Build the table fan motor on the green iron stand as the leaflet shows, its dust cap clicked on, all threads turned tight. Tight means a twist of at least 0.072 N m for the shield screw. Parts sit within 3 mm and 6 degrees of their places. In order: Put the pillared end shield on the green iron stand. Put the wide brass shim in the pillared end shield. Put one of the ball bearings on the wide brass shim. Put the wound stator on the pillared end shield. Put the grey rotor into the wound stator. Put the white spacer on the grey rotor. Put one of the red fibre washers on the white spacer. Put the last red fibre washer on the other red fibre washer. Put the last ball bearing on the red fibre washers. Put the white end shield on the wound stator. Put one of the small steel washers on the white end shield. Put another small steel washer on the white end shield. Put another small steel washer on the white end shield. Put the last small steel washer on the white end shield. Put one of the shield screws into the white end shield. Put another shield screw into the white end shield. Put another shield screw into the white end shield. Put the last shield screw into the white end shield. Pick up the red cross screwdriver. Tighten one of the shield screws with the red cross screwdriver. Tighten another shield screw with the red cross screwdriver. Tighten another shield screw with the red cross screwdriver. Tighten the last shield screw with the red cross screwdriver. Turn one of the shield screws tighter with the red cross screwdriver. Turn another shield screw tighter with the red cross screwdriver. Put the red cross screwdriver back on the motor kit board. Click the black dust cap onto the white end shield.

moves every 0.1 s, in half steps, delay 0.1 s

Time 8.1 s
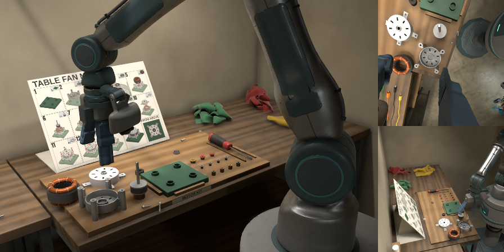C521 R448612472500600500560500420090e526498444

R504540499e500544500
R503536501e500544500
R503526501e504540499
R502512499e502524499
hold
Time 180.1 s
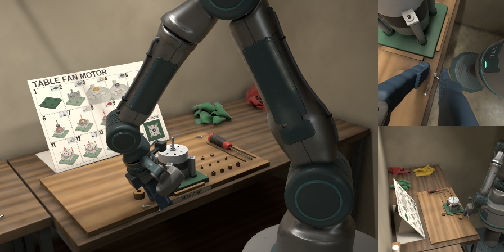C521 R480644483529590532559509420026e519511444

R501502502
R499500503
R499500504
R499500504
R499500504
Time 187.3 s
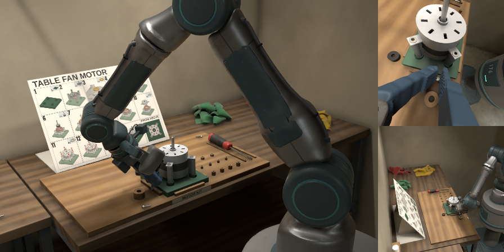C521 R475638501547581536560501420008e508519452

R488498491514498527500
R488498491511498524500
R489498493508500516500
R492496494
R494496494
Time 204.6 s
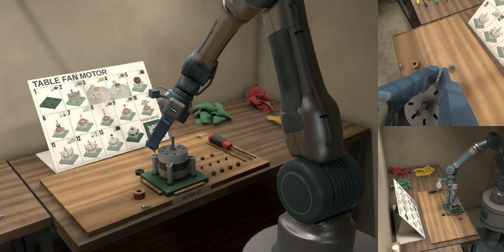C521 R469622521446583484502520598007e541509465

hold
R501496497508500499500
R501496497515500499500
R501496496519500500500
R501496497519502500500
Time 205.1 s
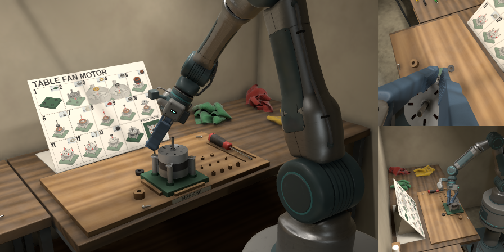C521 R469622520447584490502513599007e541508463

R501496497521502499500
R501496496521500499500
hold
R500498500504500501500
R500502500
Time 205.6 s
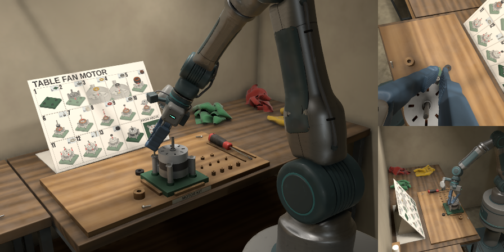C521 R469621520447585502502499600007e543506457

hold
R501500497
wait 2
R502500499
hold
R501502497
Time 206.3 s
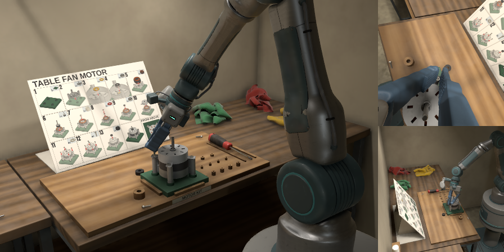C521 R469622520447585502502499600007e543506457

hold
R501502497
hold
hold
R500498500
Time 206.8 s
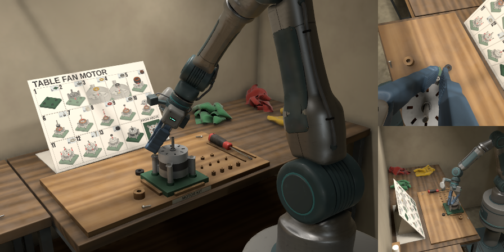C521 R469623520447585502502499600007e543506458

hold
hold
hold
R501498497500500500507
hold
hold
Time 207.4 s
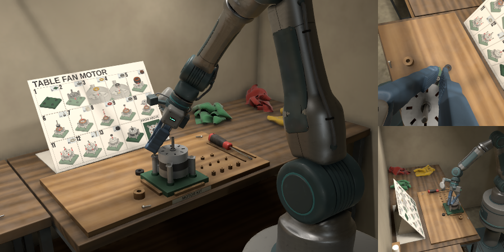C521 R468623520447585502502499600007e543507458

hold
hold
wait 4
R502480499
R503464497502494499512
R503462484503472497500
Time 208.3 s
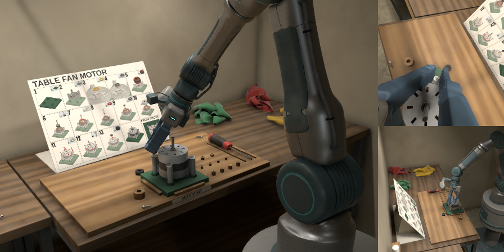C521 R468621520447585502502499600014e543506457

R503474471502450493500
R502484470501436491500
R502490470501434491500
R504494469503434490500
R503494467505434490500
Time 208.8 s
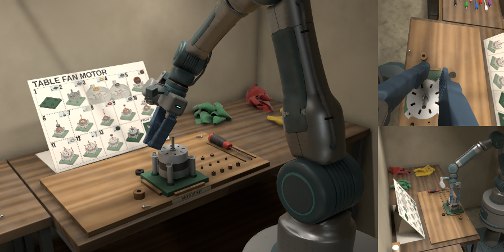C521 R469616514456588481457499590026e542507459

R504494469506434492500
R504496469506434494500
R504498471506434494500
R504498471509436495500
R505500473509436495500
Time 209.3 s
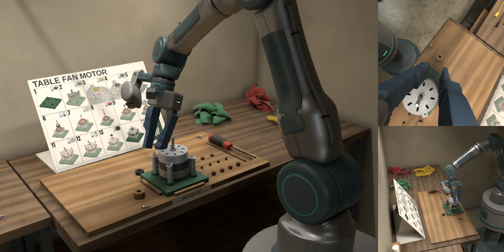C521 R470616506481592466412499547026e535510462

R505498473509434497500
R506500475509434497500
R505500473508436499500
R503502473508436499500
R504502475509434501500
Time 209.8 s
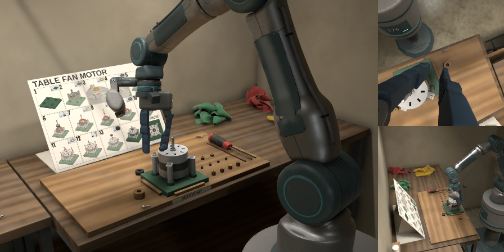C521 R471616500500595468400499497026e531510461

R503504478511434502500
R505504477510436503500
R504504475508436504500
R502504476508436506500
R500506477509436507500
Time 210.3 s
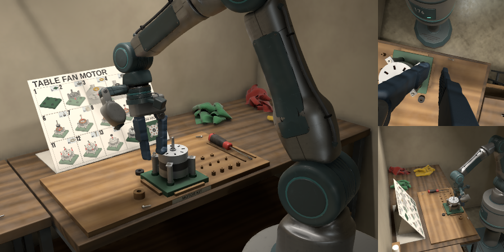C521 R471618494513597480418499443026e529510456

R502506476507436508500
R500508477507434508500
R500508477505434509500
R500512477505436509500
R500512477503436509500
